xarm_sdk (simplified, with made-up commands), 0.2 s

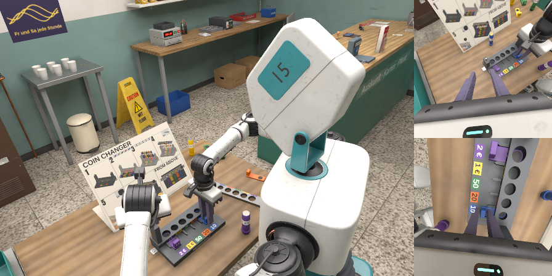R 405 -34 42, 0 -1 -100, 97 -26 0, 22. L 450 213 242, 42 -35 -84, -65 -76 0, 44. Base. Camera -29 600 878, 46 -71 -53, -86 -51 -6
right.set_servo_cartesian([404.7, -33.7, 42.1, 179.8, 0.6, 74.9])
right.set_gripper_position(144)
left.set_servo_cartesian([449.8, 212.8, 241.9, -179.8, -33.1, -40.4])
left.set_gripper_position(290)
base.move(0.0, 0.0, 0.0)

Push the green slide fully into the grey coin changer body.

right.set_servo_cartesian([404.7, -33.7, 52.8, 179.9, 0.6, 74.9])
right.set_gripper_position(184)
